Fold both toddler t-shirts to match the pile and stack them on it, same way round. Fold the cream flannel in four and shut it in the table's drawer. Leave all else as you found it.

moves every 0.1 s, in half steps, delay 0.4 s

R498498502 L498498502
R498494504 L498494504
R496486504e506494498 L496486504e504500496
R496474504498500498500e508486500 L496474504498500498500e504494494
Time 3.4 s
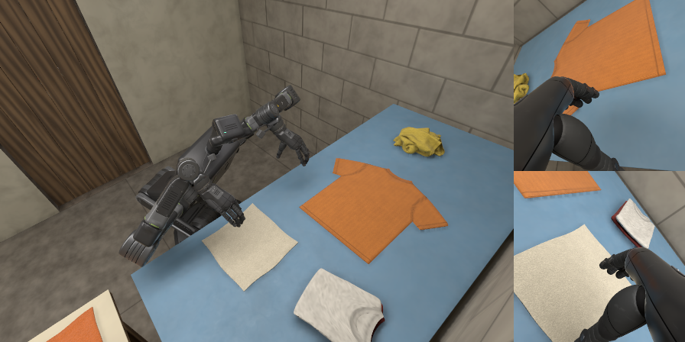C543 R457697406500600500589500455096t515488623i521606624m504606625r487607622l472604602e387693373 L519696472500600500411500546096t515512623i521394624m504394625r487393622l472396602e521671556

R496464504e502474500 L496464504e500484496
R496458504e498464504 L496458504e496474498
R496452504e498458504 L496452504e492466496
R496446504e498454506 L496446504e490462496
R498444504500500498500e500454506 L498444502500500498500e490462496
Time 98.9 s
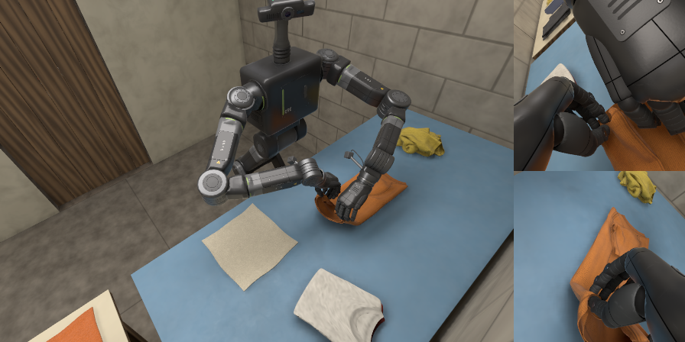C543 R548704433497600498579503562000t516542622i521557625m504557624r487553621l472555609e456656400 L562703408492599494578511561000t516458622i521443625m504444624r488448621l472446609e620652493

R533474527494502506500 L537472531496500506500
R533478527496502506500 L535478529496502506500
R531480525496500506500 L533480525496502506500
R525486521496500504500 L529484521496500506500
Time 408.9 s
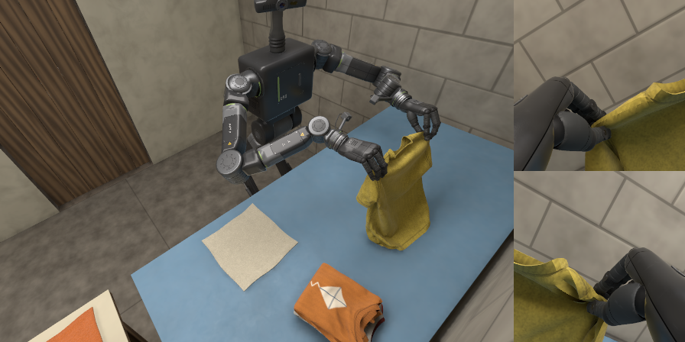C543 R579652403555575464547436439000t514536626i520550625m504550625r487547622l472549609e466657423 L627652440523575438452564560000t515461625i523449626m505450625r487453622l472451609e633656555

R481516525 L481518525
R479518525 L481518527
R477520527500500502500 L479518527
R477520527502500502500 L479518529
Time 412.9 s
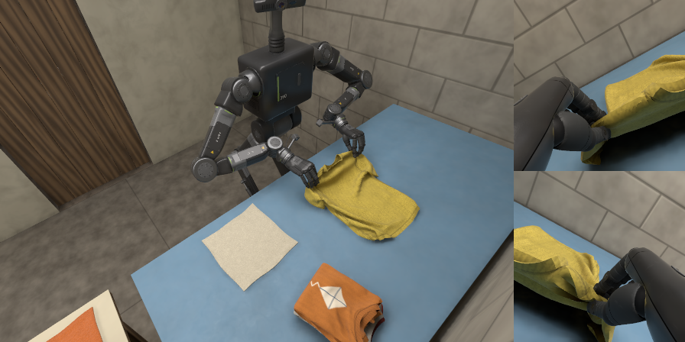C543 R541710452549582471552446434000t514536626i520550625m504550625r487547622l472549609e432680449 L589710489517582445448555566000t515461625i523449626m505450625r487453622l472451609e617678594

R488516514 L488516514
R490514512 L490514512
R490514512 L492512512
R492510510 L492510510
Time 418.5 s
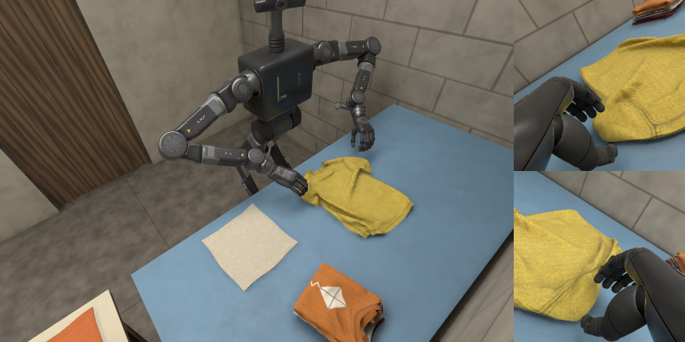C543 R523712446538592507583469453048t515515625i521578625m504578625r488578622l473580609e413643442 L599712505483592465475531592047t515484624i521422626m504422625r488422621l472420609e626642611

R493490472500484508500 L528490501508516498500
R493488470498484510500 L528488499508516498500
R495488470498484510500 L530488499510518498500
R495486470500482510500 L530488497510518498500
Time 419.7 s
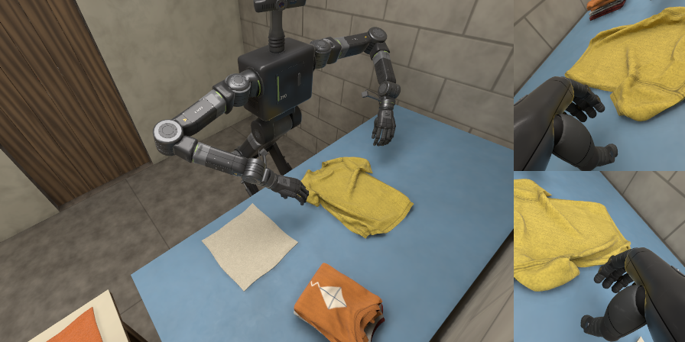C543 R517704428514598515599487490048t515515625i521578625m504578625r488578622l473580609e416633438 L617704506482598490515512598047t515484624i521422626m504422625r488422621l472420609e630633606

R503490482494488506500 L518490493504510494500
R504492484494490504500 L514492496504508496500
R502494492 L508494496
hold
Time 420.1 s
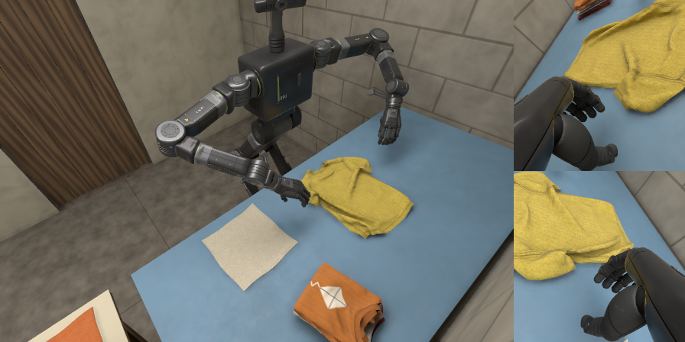C543 R517702423507599511600493501048t515515625i521578625m504578625r488578622l473580609e419633435 L622702505488599496525507596047t515484624i521422626m504422625r488422621l472420609e632633603

hold
hold
hold
hold
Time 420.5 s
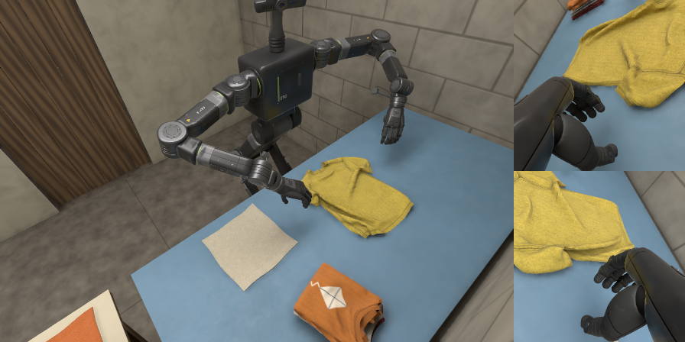C543 R518701421505599509600495505048t515515625i521578625m504578625r488578622l473580609e420633434 L624701504489599498529505596047t515484624i521422626m504422625r488422621l472420609e632633601

R498500502 L500500502
hold
L498500502
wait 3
R502500504500498500500t500505500i500496500m500496500r500496500l500495500 L498498496500506498500t500496500i500505500m500504500r500503500l500505500
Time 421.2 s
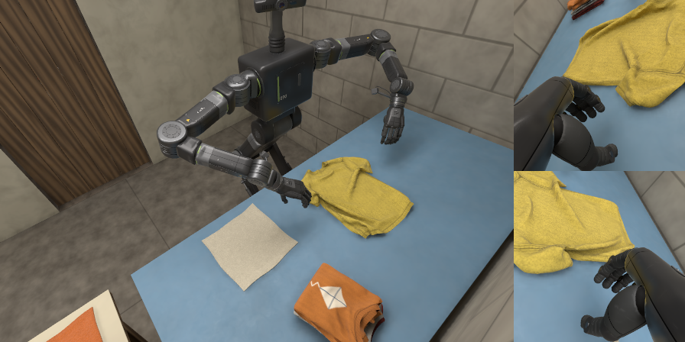C543 R518701421505599509600495505048t515515625i521578625m504578625r488578622l473580609e420633435 L624701504489599498529505596047t515484624i521422626m504422625r488422621l472420609e632633602

R504500510500494500500t500506500i500495500m500495500r500495500l500494500 L494500492498512498500t500495500i500506500m500505500r500505500l500506500
R506500516498492500500i500495500m500495500r500495500l500494500 L490500486498518498500t500495500i500506500m500505500
R507500520498490500500t500505500i500495500m500495500r500494500l500495500 L488502486500520498500t500496500i500505500m500505500r500505500l500505500
R509500522498490500500t500502500i500499500m500499500l500497500 L488502484500524498500t500496500m500504500r500504500
R509502522498488500500t500507498i500497499m500498499 L485504482498526498500t500496500
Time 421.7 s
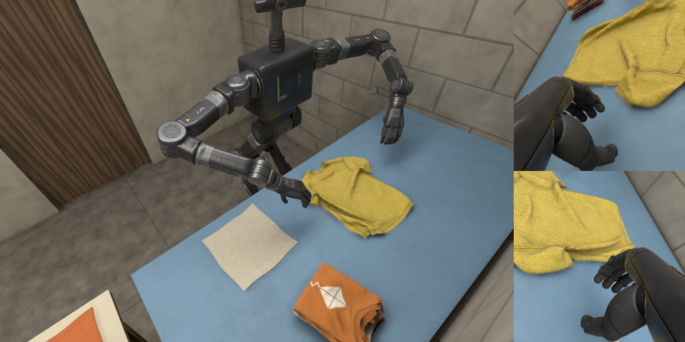C543 R518701422505599509600495506044t515518625i521576625m504576625r488576622l473577609e420633434 L623701504490599498531505595043t515483624i521425626m504424625r488423621l472422609e633633601

R511502524496486500500t500502499i500499500m500499500 L483506481498528496500i500503500e511504468
R511504526496486500500t500507499i500496500m500498500 L483506481498528496500t500493499i500505499m500503499e511504466
R511506526496484498500t500510498i500494499m500497499 L483506479498530496500t500499500i500500499m500500499e511508462
R511508526496484498500t500499500i500499500m500499500 L481508479498532496500i500498500m500499500e511510458
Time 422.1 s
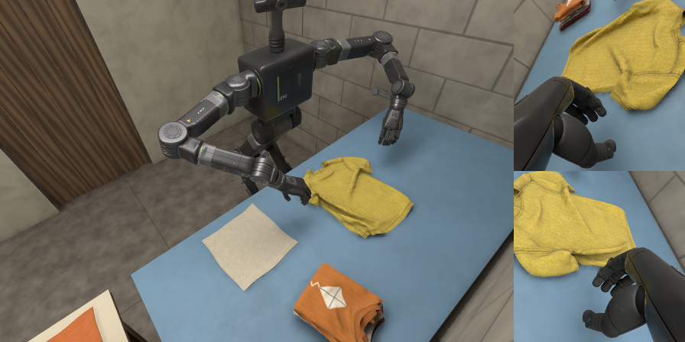C543 R519701425504600508599495513034t515523625i521571625m504572625r488570622l473572609e422633433 L621702501491600498545505589032t515477624i521431626m504430625r488429621l472428609e634635595

R511508528496484498500t499495501 L481508479498534496500m500499501e511508454
R511510528496484500500i500503501 L481510479498536496500
R511510526496484500500 L481512481498536498500
R511510526496482500500 L481512481498536496500
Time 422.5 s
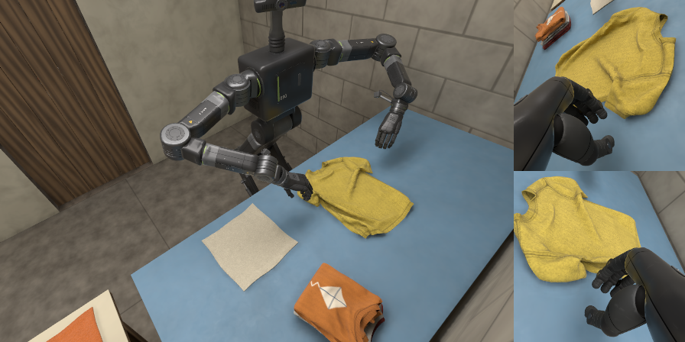C543 R521703430504600506597495523020t516532623i521566625m504569624r488569622l473572609e424634432 L618703497493600498562505578025t515473624i521433625m504432625r488430621l472429609e637636588

R511510524498482500500t500499500 L483512481498534496500
R509512524498484500500 L483512481498532498500
R509514522498488498500 L485514482498528500500
R509516522500488498500 L486514484500524500500
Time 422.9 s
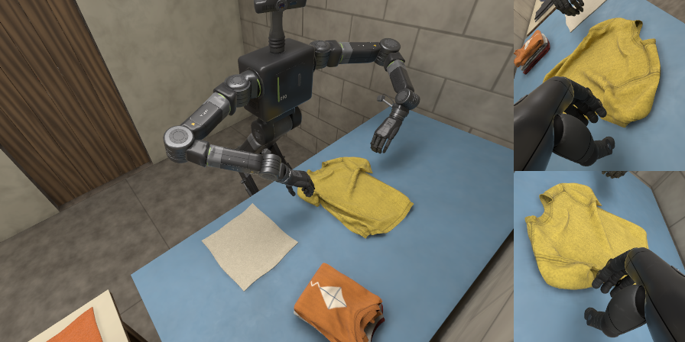C543 R524705435504600503594495534029t515525624i521569625m504569625r488569622l473572609e427636430 L614705493495600498579505561028t515475624i521431625m504431626r488430621l472429609e638639579

R507516520500490500500 L486516484500522500500
R507516518500490500500 L486516484500522500500
R507518518500490500500 L488516486500522500500
R506518516500490500500 L490514488500520498500
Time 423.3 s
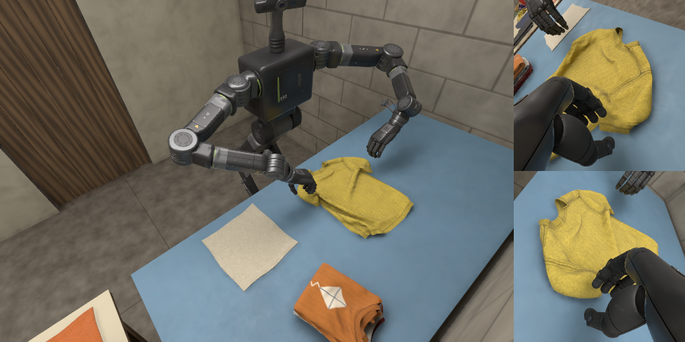C543 R526708439504600502590496543029t515525624i521569625m504569625r488569622l473572609e430638429 L611708489496600498590505543028t515475624i521431625m504431626r488430621l472429609e638642570

R504518514500492500500 L490514490500518498500
R502516510500494500500 L492514492500516500500
R502512510500494500500 L492512494500512500500
R502510508 L494508494500510500500
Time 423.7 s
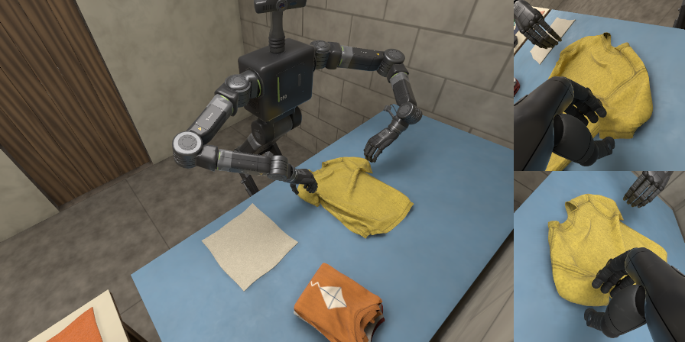C543 R527711443504600503587496550029t515525624i521569625m504569625r488569622l473572609e433640427 L609712486496600499596504529028t515475624i521431625m504431626r488430621l472429609e637644563

R502506506e508496496
R500502504500498500500 L498500500
R500496502
hold
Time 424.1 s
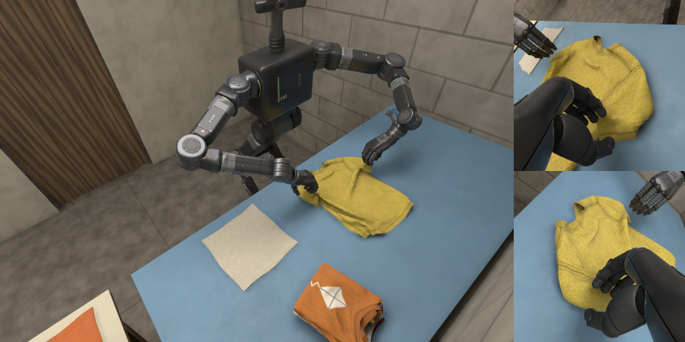C543 R528715445503600503584496554029t515525624i521569625m504569625r488569622l473572609e435642427 L607715484496600499598504519028t515475624i521431625m504431626r488430621l472429609e637646558

hold
hold
hold
hold
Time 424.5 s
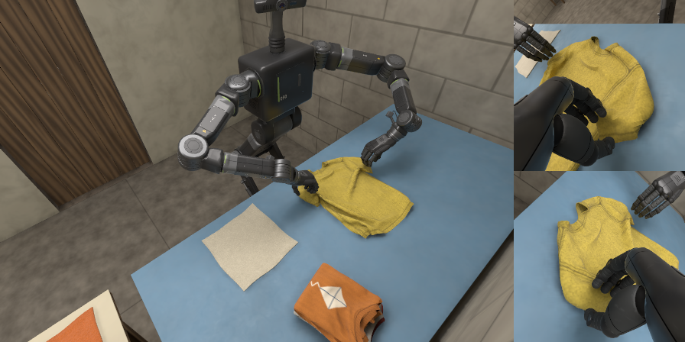C543 R528715445503600503584496555029t515525624i521569625m504569625r488569622l473572609e436641426 L607715484496600499598504517028t515475624i521431625m504431626r488430621l472429609e636646558

hold
R498502502 L500504502
R498510502 L500510502
R500518502498500500500 L498518502e498502496
R500522502 L498522502
R500524502 L498524502
R500524502 L498524502
R500520502500500498500 L500520502
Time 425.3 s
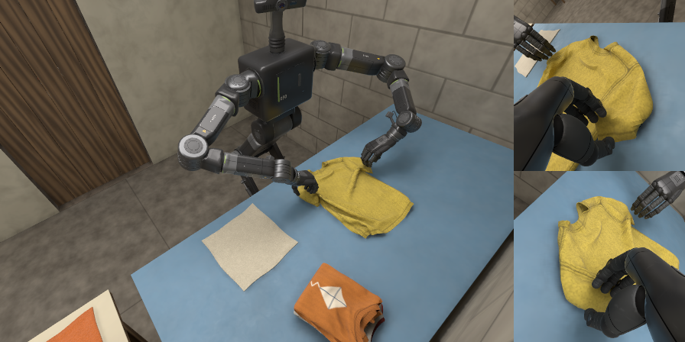C543 R528717445503600503584496555029t515525624i521569625m504569625r488569622l473572609e436641426 L607717484496600499598504518028t515475624i521431625m504431626r488430621l472429609e636647558

R500514502 L500514502498500500500
R500508502 L500508502
hold
hold
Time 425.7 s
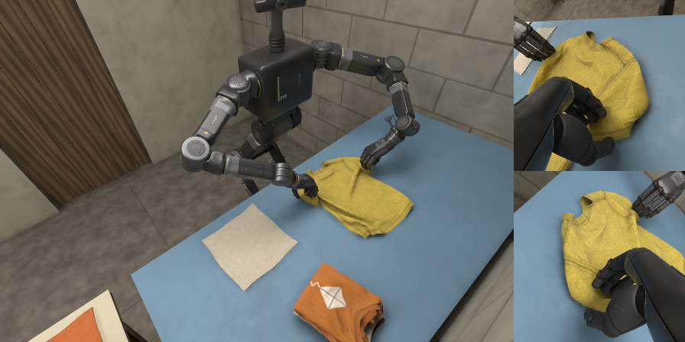C543 R528722445503600502584496555029t515525624i521569625m504569625r488569622l473572609e437644426 L607722484496600500598504517028t515475624i521431625m504431626r488430621l472429609e635649557

hold
hold
hold
R498500502 L498500500
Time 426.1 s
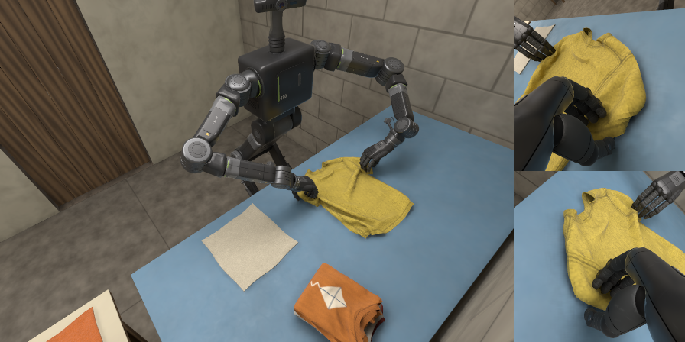C543 R528723445504600502584495555029t515525624i521569625m504569625r488569622l473572609e437644426 L607723484496600499598504517028t515475624i521431625m504431626r488430621l472429609e635649557

L498502500
R500502502 L500504502
R500502502 L500504502
R500502502
R500502500 L498502502
R500502500 L500502502
R500502502 L500502502
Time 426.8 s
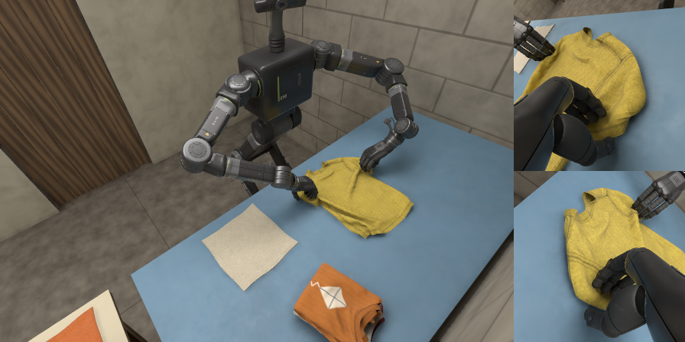C543 R528724445504600502584495555029t515525624i521569625m504569625r488569622l473572609e438644426 L607724484496600499598504517028t515475624i521431625m504431626r488430621l472429609e635650557

L500502500
hold
Lt499501500
Lm500499499
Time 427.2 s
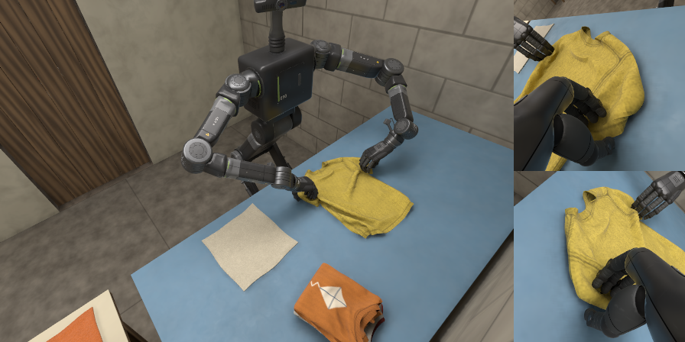C543 R528724445504600502584495555029t515525624i521569625m504569625r488569622l473572609e438645426 L607725484496600499598504517028t515475624i521431625m504431626r488430621l472429609e635650556

Rm499500501
hold
Ri500501500
Lm500500501
Rt500504500i500495500m500495500r500494500l500495500 L498502502t499496501i500505500m500504501r500504500l500505500
R502500502i500495500 L496502500t499496500
R504500504t500504500i500495500m501495500r500494500l500495500 L492502500t500495500i500506500m500505500r500504500l500505500
R506500504t500504500i500495500m501495500r500494500l500495500 L490502500t500493500i500506500m500506500r500504500l500505500
R506500504i500495500m500495500r500494500l500495500 L490502500t500494500i500506500m500505500r500504500l500505500
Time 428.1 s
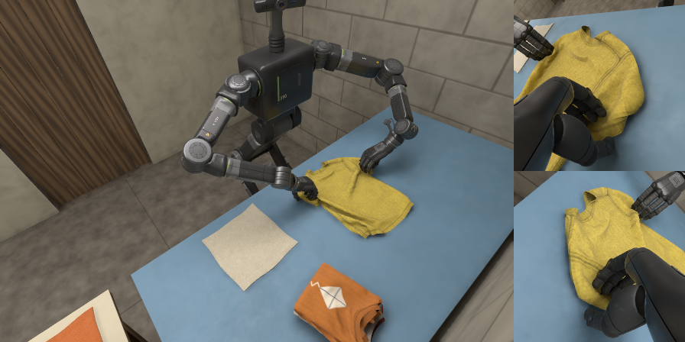C543 R528724446504600502584495555028t515525624i521568625m503568625r488568622l472570609e438645426 L607725484496600499598504517028t515475624i521432626m504432625r488431621l472430609e635650556

R506502504t500504500i500495500m500495500r500494500l500495500 L492502500t500494500i500506500m500505500r500504500l500505500
R504500504t500504500i500495500m500495500r500494500l500495500 L492502500t500493500i500506500m500506500r500504500l500505500
R504500504t500504500i500495500m500496500r500494500l500495500 L492502500t500493500i500506500m500505500r500504500l501505500
R504500504t500504500i500495500m500496500r500494499l500495500 L492502500t500493499i500507499m500506499r500504500l501505500
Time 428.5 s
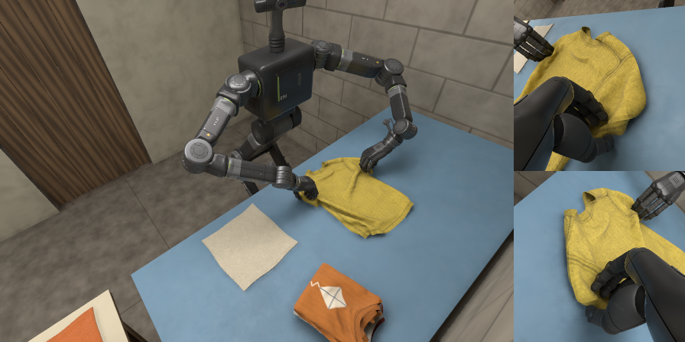C543 R529724446504600503584495555016t515530624i521561625m504561625r488560622l472563609e439645426 L605725484496600499598504517016t515470625i521440626m504439626r488436621l472437609e635650556

R506502504t500505500i500494500m500495500r500494499l500495500 L492502500t500492499i500507499m500506500r500504500l500505500
R504502504t500505500i500494499r500494500l500495500 L492502500t500492499i500506499m500505500r500504500l500505500
Rt500506500i500494499m500496501l500495500 Lt500492499i500506498m500505500r500504500l500505500
Rt500508499i500494498m500496500r500498500l501495500 Lt500493498i500503499m500501499r500506500l500505500
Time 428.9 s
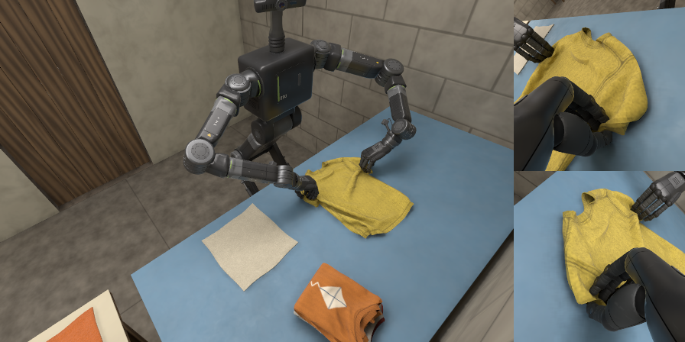C543 R531724447504600502584495555006t515534624i521555626m504555625r488552622l472557609e440645425 L604725483496600499598504517003t515464625i521446626m504445625r488441621l473443609e635651556

Rt500503499m500495500 L498502500t501487496i499507498m500503498r500508500
R498502500t500510497m500498499 Lt502481493i499510496m500504497
Rt501516495i499493497m500497498l500499500 Lt502478492i498512495m501505497
Rt501522493i499490497m501497498 Lm501505498
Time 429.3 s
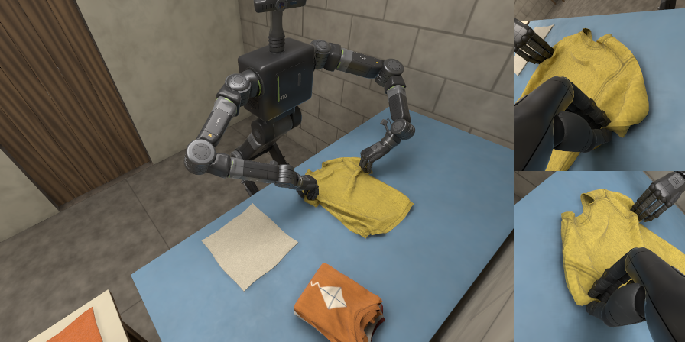C543 R531724447504600502584495555001t515535626i521551626m504551626r488547622l472551609e440645425 L603725483496600499598504517000t515464626i522449626m504449626r488447622l472449609e635651556

R498500500t501522493
hold
Ri498489496
Rm500495497
Rt501521492
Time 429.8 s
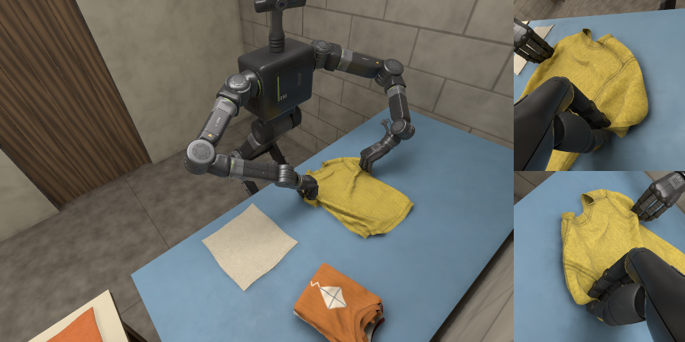C543 R531724447504600502584495555000t516536625i522551626m504550625r488547622l472549609e440645425 L603725483496600499598504517000t514463626i520450625m504450625r488453621l472451609e635651556

Ri498488495
Rm500495498
R500498500498500502500 L500498502
R500492500496502504500 L500494502502498498500
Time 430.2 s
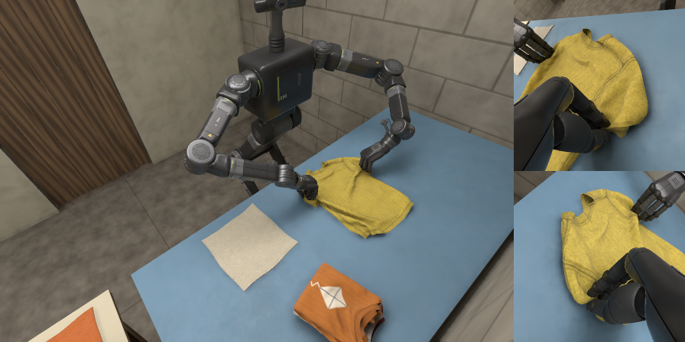C543 R531724447504600502584495555000t515537626i522551626m504550625r488547622l472549609e440645425 L603725483496600499598504517000t514463626i520450625m504450625r488453621l472451609e635651556

R500484502496502506500 L502486504502496496500
R500478504494502508500 L502480504502494492500
R500472502492502510500 L502476508502492492500
R500468504492504512500 L502474510502492490500
R500464502492504514500 L502470510502492490500
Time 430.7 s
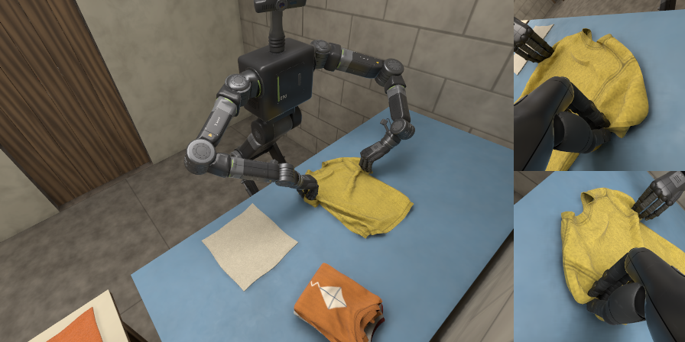C543 R531723447501600500584499554000t515537625i521552626m504550625r488547622l472549609e441645425 L603723484498600500598502519000t514463626i520450625m504450625r488453621l472451609e635650556

R500464502490502514500 L502470510504490488500
R500464500490502514500 L502470510504490488500
R502462502489504516500 L502470512506490486500
R502462500489506520500 L504470514506490486500
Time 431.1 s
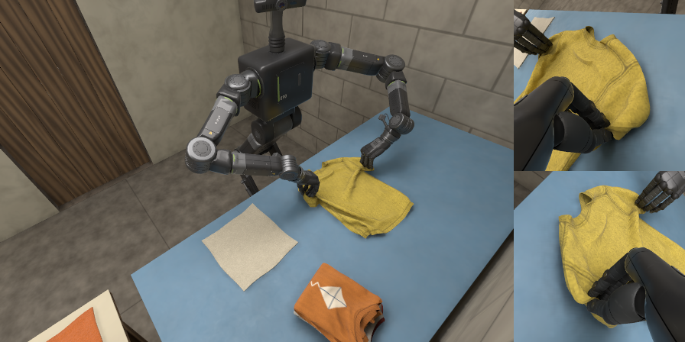C543 R531717447493600496585508552000t515537625i521551626m504550625r488547622l472549609e443641424 L604719485504600501597496524000t514463626i520450625m504450625r488453621l472451609e637646559

R502464500489504520500 L502472514506490486500
R502466500491504518500 L502474514504490488500
R500468500491504516500 L502476514504490488500
R500472500492504514500 L502478514504492488500e504474508
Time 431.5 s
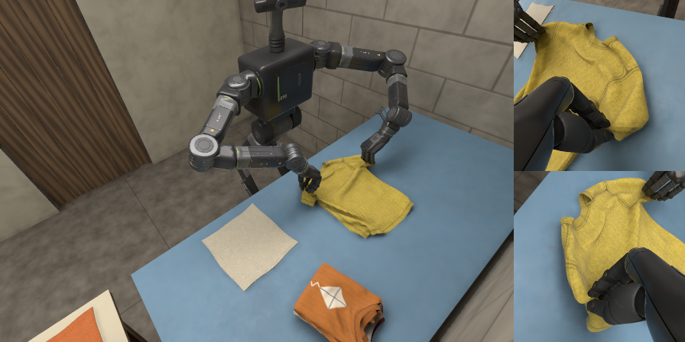C543 R531710447482598489585521549000t515537625i521551626m504550625r488547622l472549609e447638422 L605713487513599505594486530000t513463626i520450625m504450625r488453621l472451609e638641561

R500478500492502512500e526482493 L502482510504494490500
R500482498494502508500e520482495 L500486508504494494500i500510496
L500492506
hold
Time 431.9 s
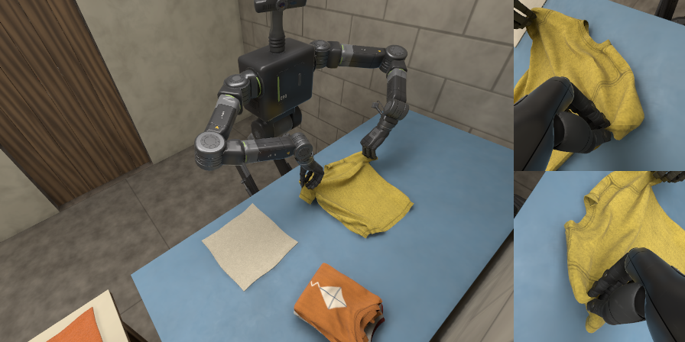C543 R530704446471594484583534545000t515537625i521551626m504550625r488547622l472549609e453635420 L606709490521597508591478536000t513463626i520450625m504450625r488453621l472451609e639637563

hold
hold
hold
hold
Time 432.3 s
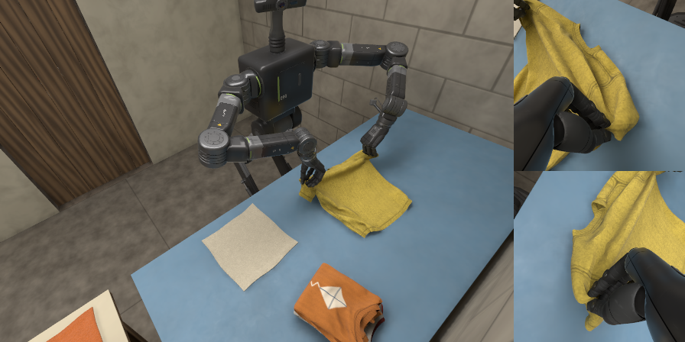C543 R530702446467593482582538543000t515537625i521551626m504550625r488547622l472549609e455632419 L607707491523597511589474538000t514463626i520450625m504450625r488453621l472451609e639635563

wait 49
R498504502500500502500 L498502502500500496500
R498510502 L500508502502500494500
R498516502498500504500 L500512502502500492500
R500518502 L500516500504500490500
R500522502498500504500 L498518500504502490500
